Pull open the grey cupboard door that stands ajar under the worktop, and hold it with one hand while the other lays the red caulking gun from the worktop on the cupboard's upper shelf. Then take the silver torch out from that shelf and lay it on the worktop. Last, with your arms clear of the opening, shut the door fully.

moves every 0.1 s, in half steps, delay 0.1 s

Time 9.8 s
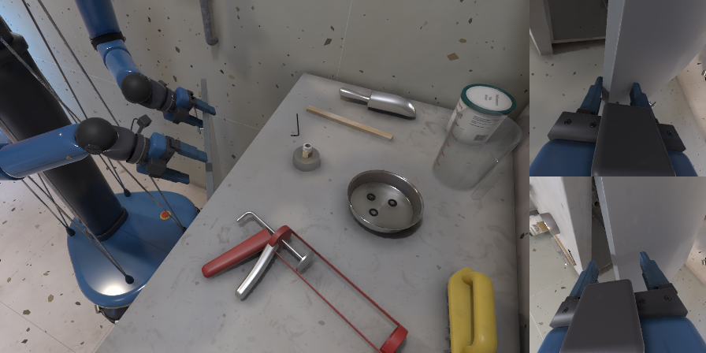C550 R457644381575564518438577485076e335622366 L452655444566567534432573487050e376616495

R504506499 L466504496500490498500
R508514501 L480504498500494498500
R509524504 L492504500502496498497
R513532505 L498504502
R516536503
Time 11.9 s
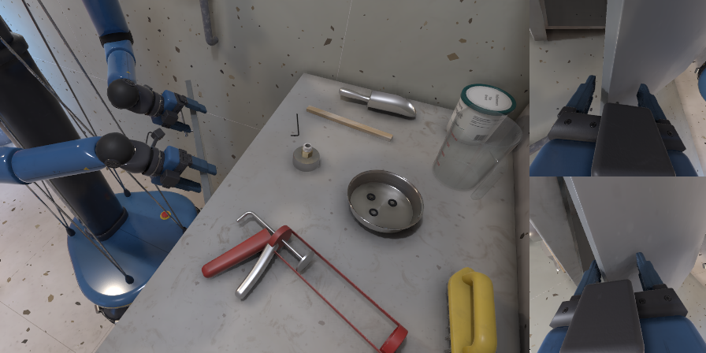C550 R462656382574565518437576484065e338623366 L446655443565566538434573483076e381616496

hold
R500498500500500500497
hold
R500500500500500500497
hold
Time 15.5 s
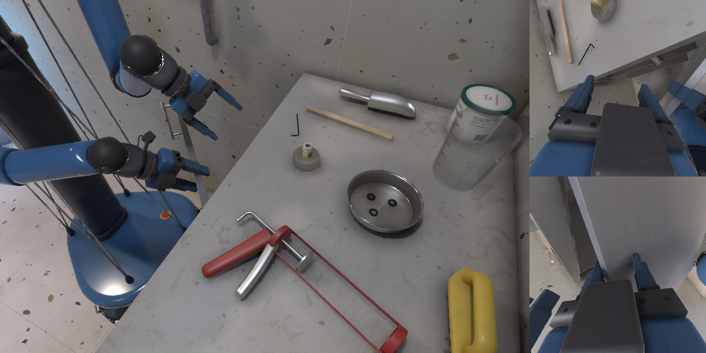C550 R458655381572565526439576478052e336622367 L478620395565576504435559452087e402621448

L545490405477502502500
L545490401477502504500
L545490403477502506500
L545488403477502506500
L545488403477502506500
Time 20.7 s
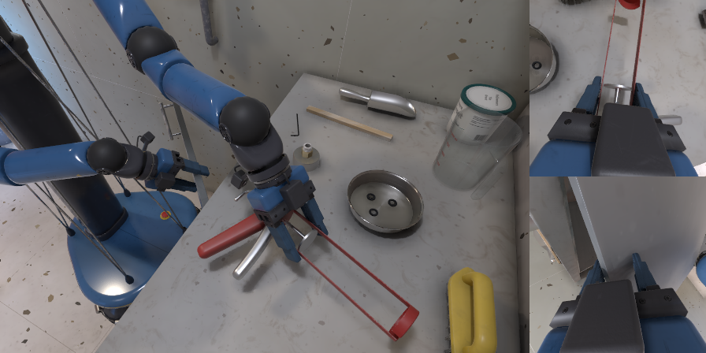C550 R458655381572565526439576478052e336622367 L518619314544577453427500432058e442579403

L493500517498506502500
L489500535498512500500
L484502552498516500500
L479502569496520501500
L473502578496524501500
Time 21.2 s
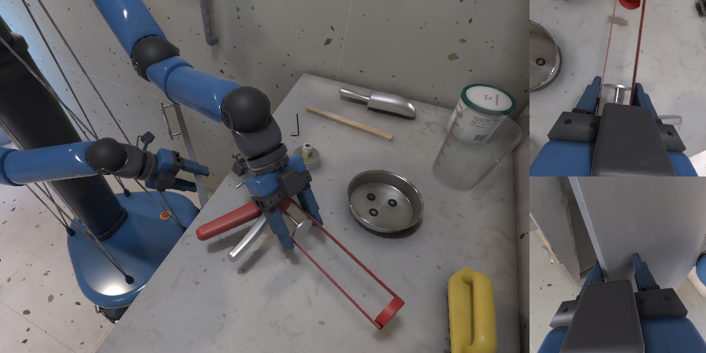C550 R458655381572565526439576478052e336622367 L515620323539576448420499440058e439592414

L467502585496524499500
L464502591496526499500
L462502595496526501500
L461502596496526501500
L459504596498526500500
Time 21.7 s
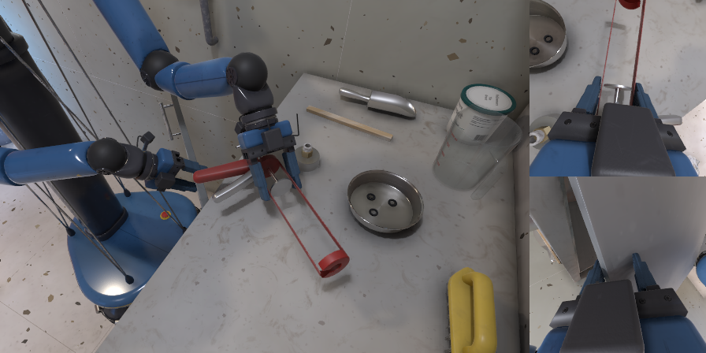C550 R458655381572565526439576478052e336622367 L505621348525573436408498462058e432608434

L460506594498524500500
L462508595496524499500
L461510596496524499500
L463512597496524499500
L466514595496522499500
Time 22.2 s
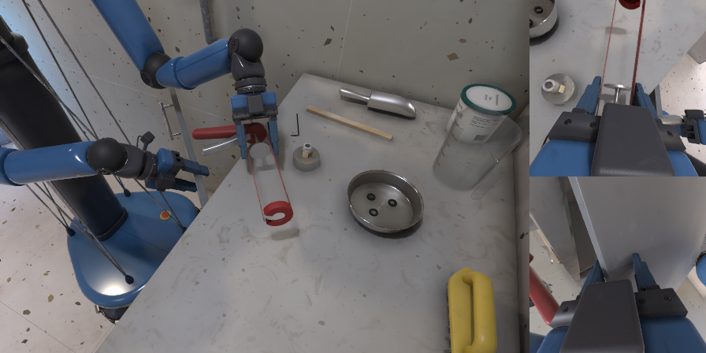C550 R458655381572565526439576478052e336622367 L495623375510570430401500486058e423616450

L466518595496522499500
L468522596494522499500
L470526594494520499500
L472532592494520499500
L477542589492520499500
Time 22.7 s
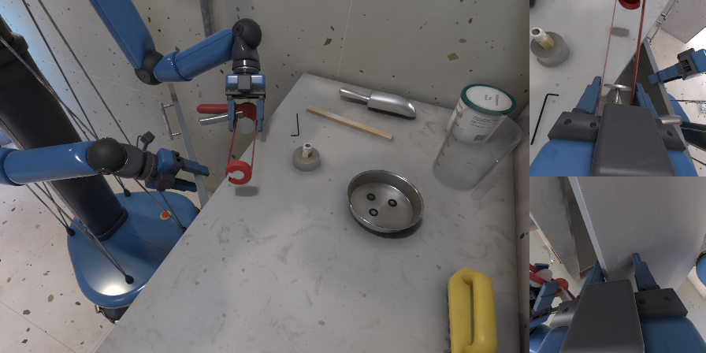C550 R458655381572565526439576478052e336622367 L486629402497566425400503507058e414620460

L482550586492518500500
L487560579492514500500
L494568572492512500500
L502578564493510503500
L508584552495508505500
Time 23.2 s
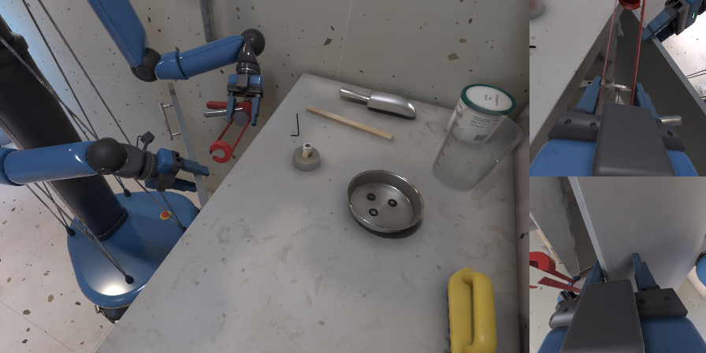C550 R458655381572565526439576478052e336622367 L483645424485559420403506522058e413621465

L516588536499504506500
L523588519501500506500
L531582500502494509500
L539574487502490509500
L545562480500488508500
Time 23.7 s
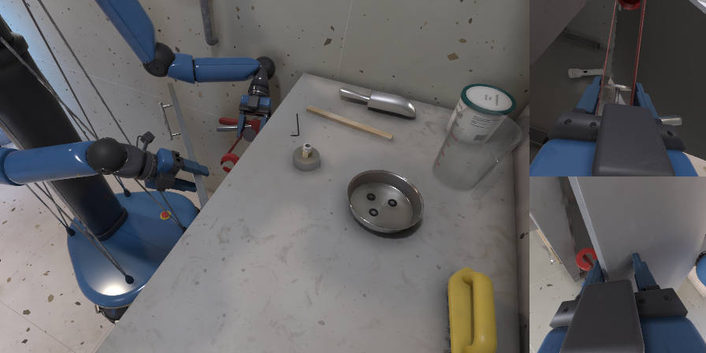C550 R458655381572565526439576478052e336622367 L489669429482555419403501523058e424617467

L549550477499484508500
L554538476499482508500
L553528478499482508500
L553520479499480508500
L550512481500480508500
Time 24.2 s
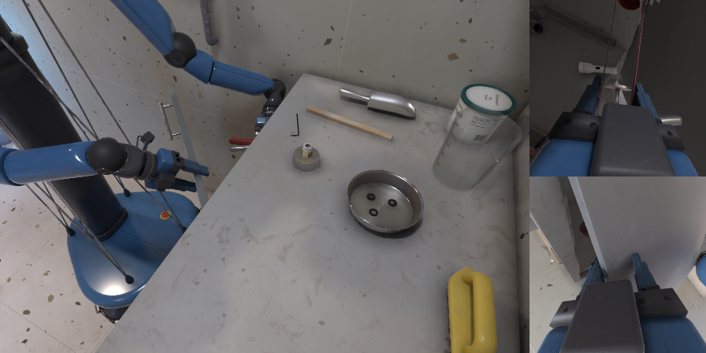C550 R458655381572565526439576478052e336622367 L502681423490552415401496509058e438610467

L539504485501484506500
L524500490501490504500
L511500496
hold
hold
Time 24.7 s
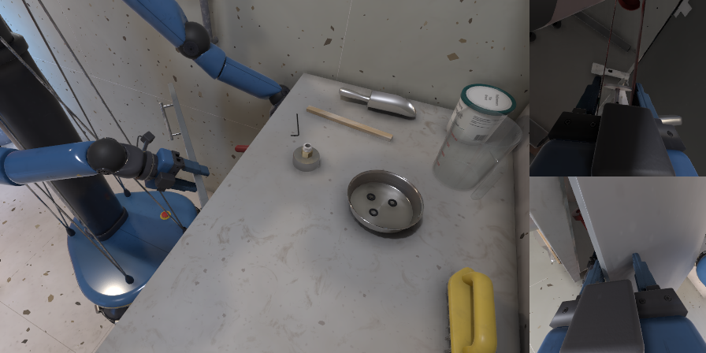C550 R458655381572565526439576478052e336622367 L511683420498552414400492497058e449603467

hold
hold
L500502500e498506500
L500508500e498512500
Re498514500 L500512500e496518499
Re498518500 L500516500e496522499
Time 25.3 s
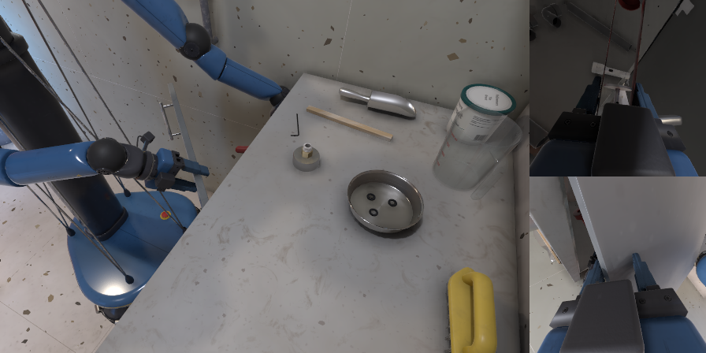C550 R458655381572565526439576478052e336624367 L511684420498552414400492497058e449605467

R498502500e500522500 L500522500e498524500
Re500526500 L500526500e498528500
Re502530500 L500528500e498532500
Re504534501 L500532500e498534500
Re504536499 L500534500e500536500
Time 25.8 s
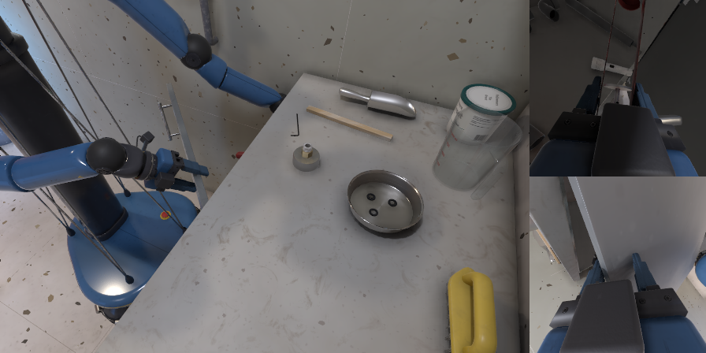C550 R457655381571565526439576477052e337633367 L511693419498552414400492497058e448614466

Re506538499 L502536500e498540500
Re508542500 L502538502e498542500
Re508542500 L500540502e498542500
R502502500500502498500e510542500 L500540500e500542500
R502502500500502498497e512542500 L500540500e498542500
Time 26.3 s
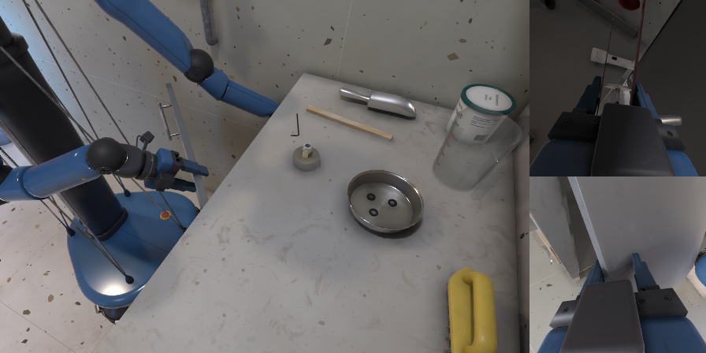C550 R457655381571565526439576477052e340645367 L511705420498552414400492497058e448626467

Re512542500 L500540500e498542500
Re512540500 L500540500e498542500
R502504500e512538500 L500538500e498540500
R502504500500502498497e510536500 L500534500e500536500
Re510532500 L500530500e500532500
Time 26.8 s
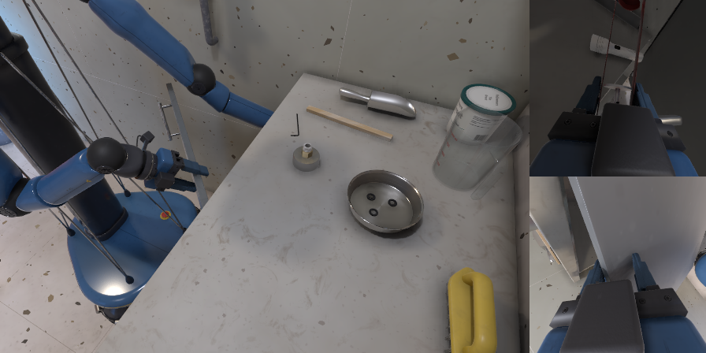C550 R457655381571565526439576477051e345654367 L511715420498552414400492497058e448635466

Re508528500 L500528500e500530500
Re506524499 L500524500e500526500
R500506500e504522501 L500520500e500522500
Re500516500 L500516500e502516500
L500512502e502510500
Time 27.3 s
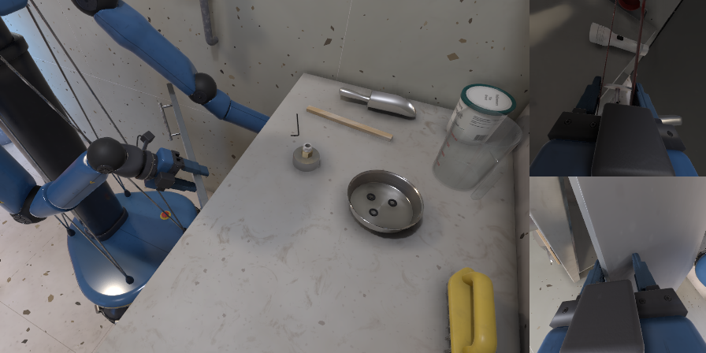C550 R458655381571565526439576477051e350662367 L511722419498552414400492497058e448643466

L500506502e502506500
Le500502500
L500498500
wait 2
L502498498502498502500
L511496494502496502500
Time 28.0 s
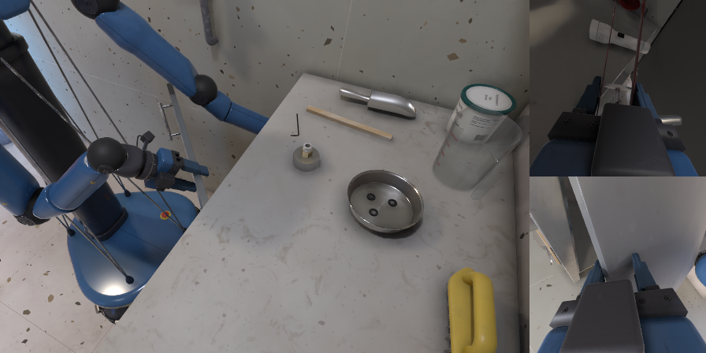C550 R458655381571565526439576477051e351664367 L511724420498552414400492497058e448645466

L525494488502492502500
L544486482506486503500
L558478474507482505500
L569470470507480505500
L573464471507480505500
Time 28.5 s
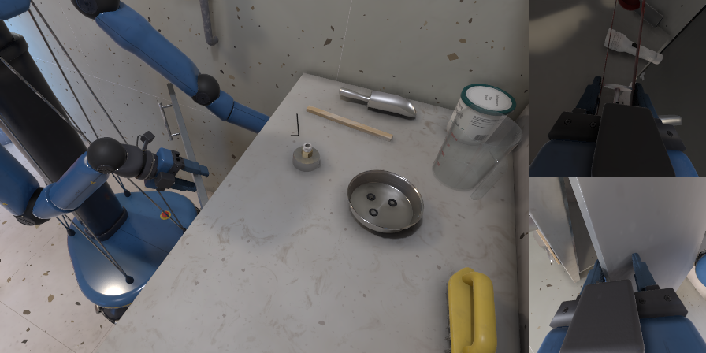C550 R458655381571565526439576477051e351664367 L520721415506555417402490486058e452642464

L572458475507480505500
L571456481509480506500
L568456486509480504500
L563458492507482503500
L546468494506486503500
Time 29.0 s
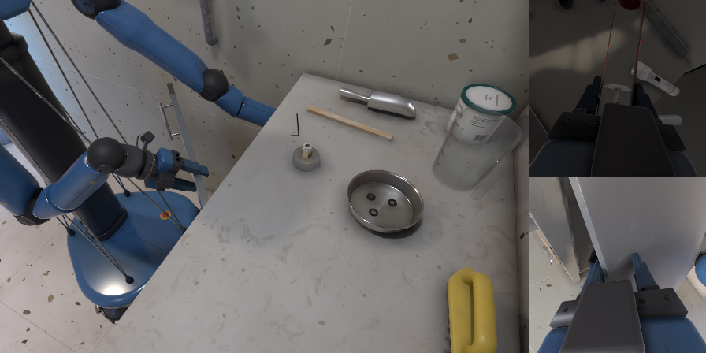C550 R458655381571565526439576477051e351664367 L542709409521562425408487464058e461633458

L529480497504490503500
L513490498
hold
L500498500
hold
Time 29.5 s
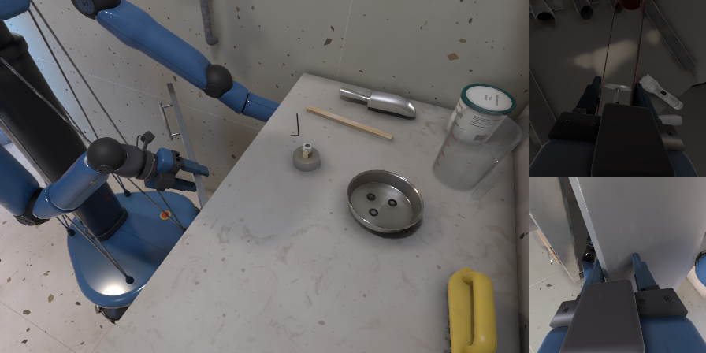C550 R458655381571565526439576477051e351664367 L548706408525564428410487458058e463630457

hold
hold
R500504500 L498502500e496510499
Re500510502 L498510500e492520500
Re506518501 L500518500e496526501
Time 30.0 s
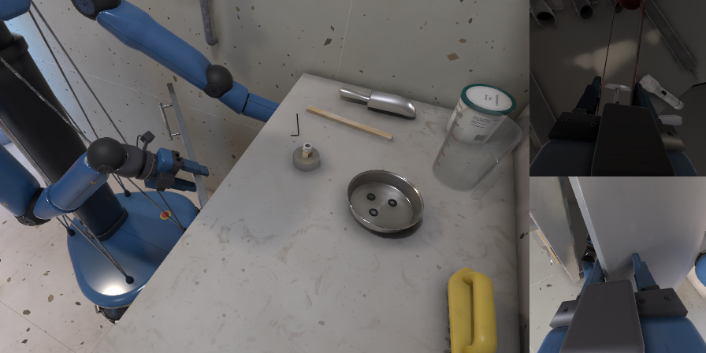C550 R458655381571565526439576477051e351664367 L548707408525564428410487458058e463631457

Re510524500 L502524500e498528500
Re514528501 L500530500e500532500
Re518532499 L500532500e500536500
Re520534500 L500534500e498536500
R500504500502502498497e520532500 L500534500e500536500
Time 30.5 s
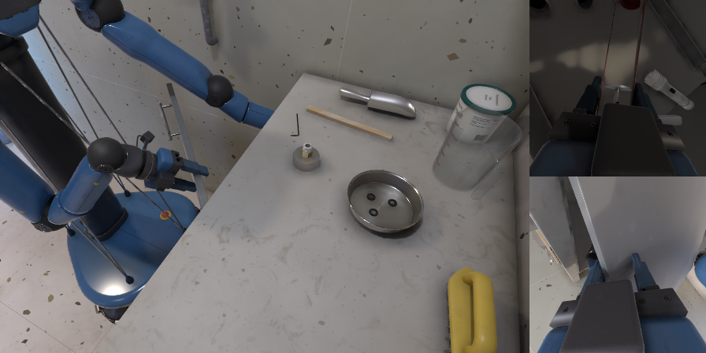C550 R457655381571565526439576477051e359673366 L548716408525564428410488458058e462641457

Re518530499 L500532500e500534500
Re514526501 L500526500e502526500
R502506500e508520501 L500520502e500520500
Re506520501 L500514500500500502500e504516501
R500506500500502498500 L502508500e502510500
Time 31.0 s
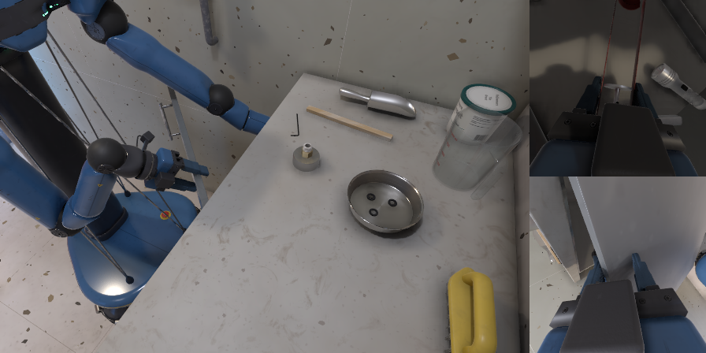C550 R458655381571565526439576478051e366679366 L547724408525564428410487458058e462648457

hold
hold
L510494500504494503500
L525494497507488503500
L540492493514480503500
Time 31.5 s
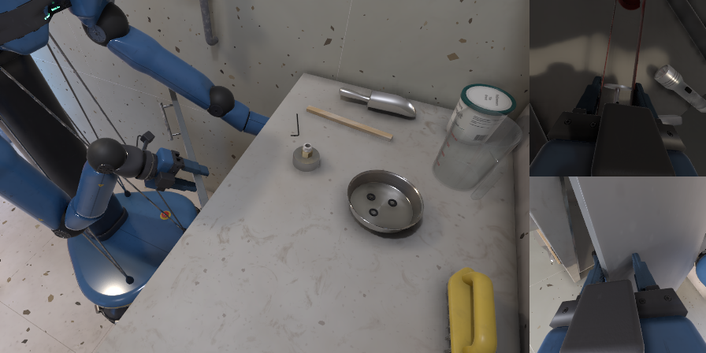C550 R458655381572565526439576478051e366680366 L550723407528567431412488453058e464647456

L548494495518474501500
L547498497520470502500
L539500499520472502500e533442468
L522504500515478499500e521464475
L509508506509486498500e498502489
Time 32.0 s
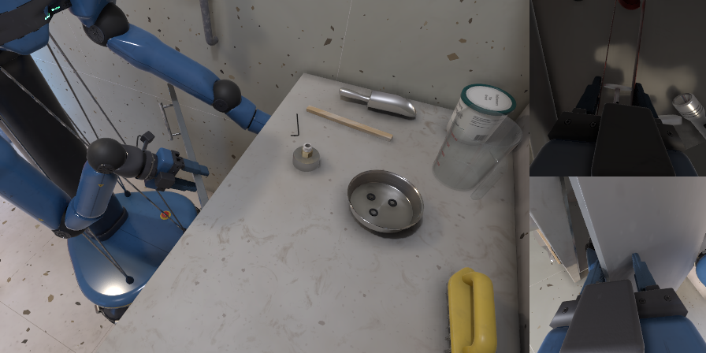C550 R458655381572565526439576478051e366679366 L562724407543577452427498431058e469637448

L499514508504494499500e490518498
L492518511e493516503
L490520510
L490516510498498500500
L492512509
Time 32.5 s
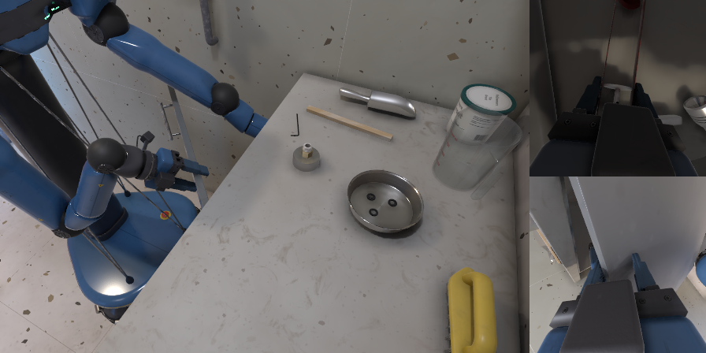C550 R458655381572565526439576478051e366679366 L560729409545577455429500429058e467640448

L493512507500500500517e504496503
hold
hold
L498500500
hold
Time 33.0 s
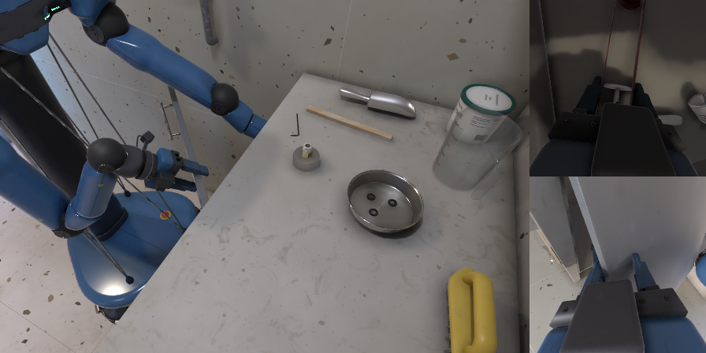C550 R458655381572565526439576478051e366680366 L559730410546577455430500429065e467641449

hold
L500500500
L503494496e496506499
L508484491e496506497
L513474486e512480492
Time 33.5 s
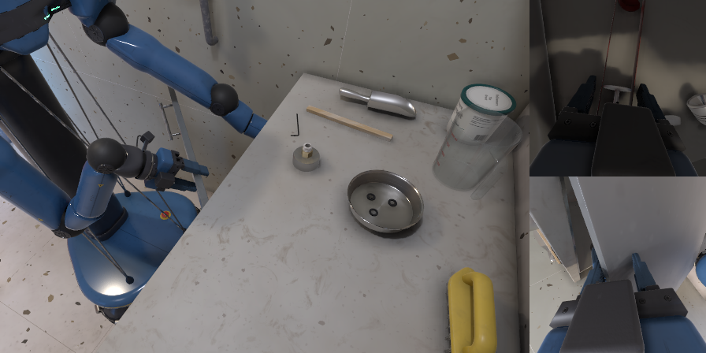C550 R458655381572565526439576477051e366679366 L560729409546577455430500429075e466642449

L517466483500500502496
L517464485498500502500e518470493
L516470491494498501500e510484500
L518474499484492499500e496510509
L517482507476488499500e497510518
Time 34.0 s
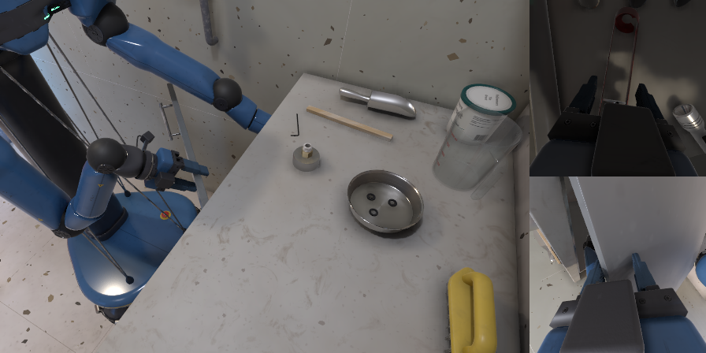C550 R458655381572565526439576477051e366679366 L564721406546575453431497428071e470636447

L513488515472486499500e502504521
L515486515470484496500e494514523
L513488519470484496500e492516521
L513486519470484496500e496510520
L510488520470482496500e497510518
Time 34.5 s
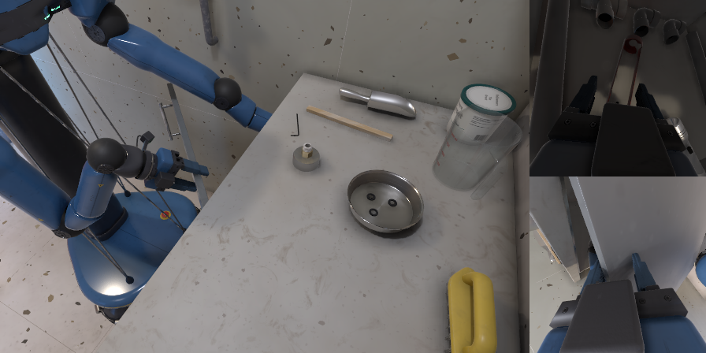C550 R458655381572565526439576477051e366680366 L568717410555559441442477422071e469639453

L508488520470482496500e495510517
L510486522471482494500e489520516
L508486524471484494480e474540518
L505490527472484495500e485524515
L502492531474482495500e497506514
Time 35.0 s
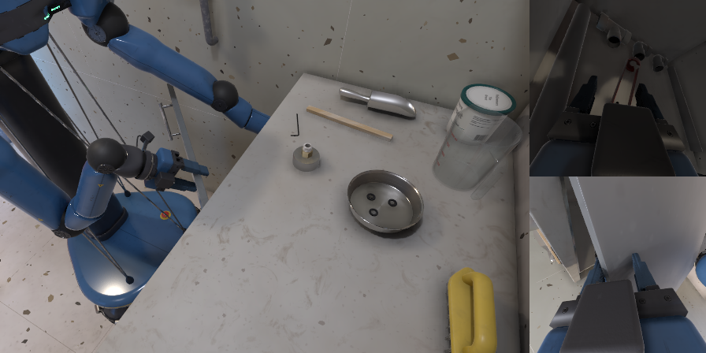C550 R458655381572565526439576477051e366680366 L571713417567539437453457423071e466644458

L501494527478486496500e484522511
L496500520487490495500
L498500512493494497500
hold
hold
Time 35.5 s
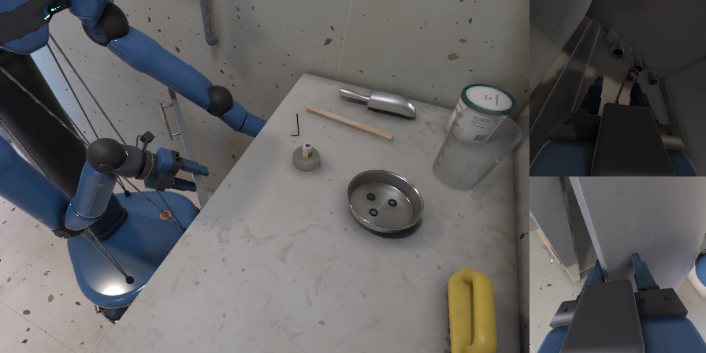C550 R458655381572565526439576477051e366680366 L571712422575528440460447425051e461651461

hold
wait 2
R500508498 L500498500e504492501
L500492500e504488501
Re473490501 L500484500e500484500
Re469486500 L498480500e500480500
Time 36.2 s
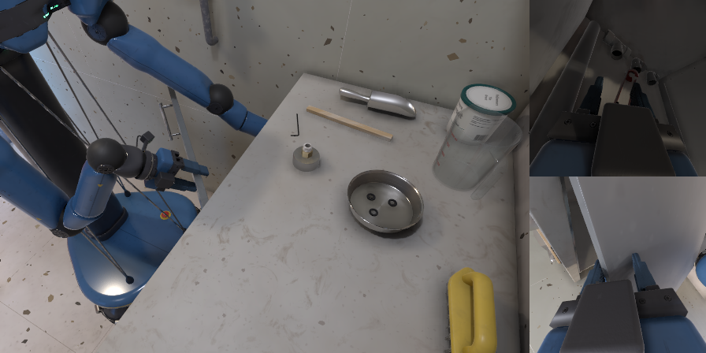C550 R458655381572565526439576477051e365679366 L571711422575528440459447425051e462649461

Re465482502 L500476500e500474500
Re463478501 L500472500e500470500
Re459472500 L500468498e500466500
Re459468500 L498464498e500464500
Re459464500 L500460500e500460500
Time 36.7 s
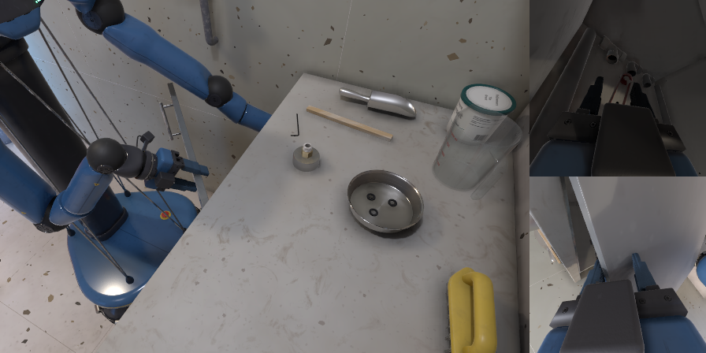C550 R458655381572564526440577478051e358673366 L571703422575528440460447425051e462642460

Re459462500 L500460500e500460500
Re463462501 L500460500e498462500
Re465462500 L500460498e496464501
Re467462500 L500460500e496466501
Re469460500 L500462500e502458500
